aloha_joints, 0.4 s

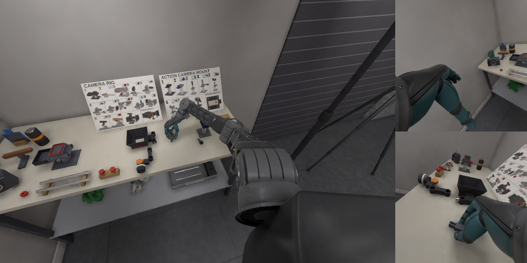R joints -7 55 28 53 94 -76 -53, 368 -694 866, -3 35 -94, 99 11 1, 10, tips 15 28 124, 15 62 126, 6 44 74, -10 40 66. L joints 79 24 -47 93 47 -94 48, 632 81 1276, 13 -15 -98, -99 5 -14, 96, tips 15 12 123, 21 -106 124, 4 -106 125, -13 -107 122. Torso joints 405. Base. Head -86 46. Camera 166 -80 1570, 5 -69 -72, -100 -7 0
[1.372, 0.426, -0.824, 1.628, 0.815, -1.634, 0.837, 1.00, 0.015, 0.012, 0.123, 0.021, -0.106, 0.124, 0.004, -0.106, 0.125, -0.013, -0.107, 0.122, -0.124, 0.967, 0.486, 0.928, 1.637, -1.321, -0.923, 0.10, 0.015, 0.028, 0.124, 0.015, 0.062, 0.126, 0.006, 0.044, 0.074, -0.010, 0.040, 0.066, 0.405, 0.000, 0.000, 0.000, -1.500, 0.806]

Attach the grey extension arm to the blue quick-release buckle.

[1.372, 0.426, -0.824, 1.628, 0.815, -1.634, 0.837, 1.00, 0.015, 0.012, 0.123, 0.021, -0.106, 0.124, 0.004, -0.106, 0.125, -0.013, -0.107, 0.122, -0.124, 0.967, 0.486, 0.928, 1.637, -1.321, -0.922, 0.02, 0.015, 0.031, 0.124, 0.016, 0.056, 0.126, 0.006, 0.044, 0.074, -0.010, 0.040, 0.067, 0.405, 0.000, 0.000, 0.000, -1.497, 0.806]
